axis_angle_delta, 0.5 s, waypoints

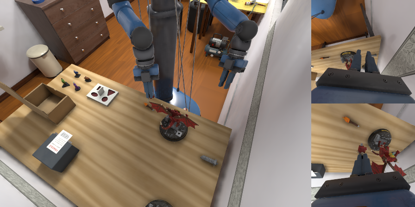R 330 -210 174, 39 -5 -92, 28 96 6, 4. L 369 127 154, 39 -33 -86, 87 43 23, 17. Base. Camera 726 -276 687, -55 13 -83, 28 96 -4

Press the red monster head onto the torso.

right position: 4.9 8.9 4.8; rotation: 0.87 -0.19 0.46 14.6; gripper: 0.0
left position: 1.5 -1.4 0.1; rotation: -0.71 0.21 0.67 34.1
base: 0.0 0.0 0.0
